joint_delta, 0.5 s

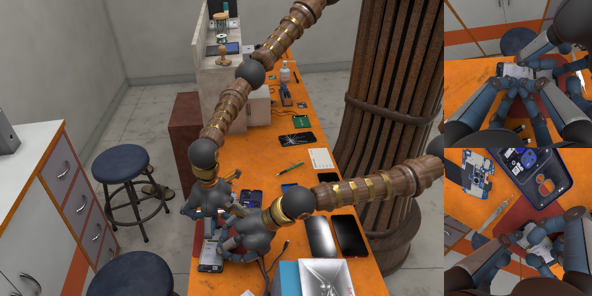R joints 11 60 -60 48 48 -89 -11, 857 -108 22, 0 0 -100, 77 64 0, 12, tips 0 3 177, 34 0 132, 0 34 132, -34 0 132. L joints 24 49 -68 66 60 -46 113, 906 -12 30, 46 -54 -71, -22 -84 50, 5, tips 0 12 180, 13 0 179, 1 -12 179, -12 0 179. Torso joints 332. Camera 1246 441 820, -51 -62 -60, -72 69 -9

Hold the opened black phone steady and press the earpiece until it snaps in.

R502508506510502484503506t500494504i500500500m500500501r500499500 L499500500500500500501499t500499500i498500499m499500500r501499500
